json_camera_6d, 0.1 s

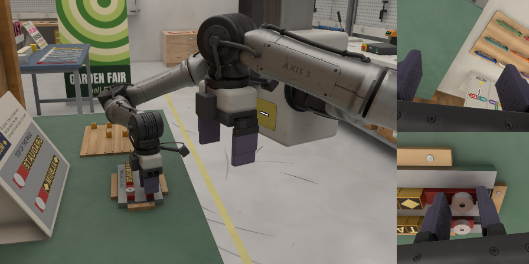R -136 148 1094, 0 94 34, 38 31 -87, 34. L 45 22 654, 0 94 34, 47 30 -83, 94. Base. Camera 551, 0 -94 -34
{"right": {"position": [-0.136, 0.148, 1.094], "rotation": [0.923, -0.132, 0.361, 0.385, 0.309, -0.870], "gripper": 0.034}, "left": {"position": [0.045, 0.022, 0.654], "rotation": [0.881, -0.161, 0.444, 0.472, 0.297, -0.830], "gripper": 0.094}, "base": [0.000, 0.000, 0.000]}

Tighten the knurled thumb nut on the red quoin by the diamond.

{"right": {"position": [-0.136, 0.147, 1.094], "rotation": [0.622, -0.268, 0.736, 0.783, 0.207, -0.586], "gripper": 0.034}, "left": {"position": [0.044, 0.022, 0.654], "rotation": [0.881, -0.161, 0.444, 0.472, 0.297, -0.830], "gripper": 0.094}, "base": [0.000, 0.000, 0.000]}
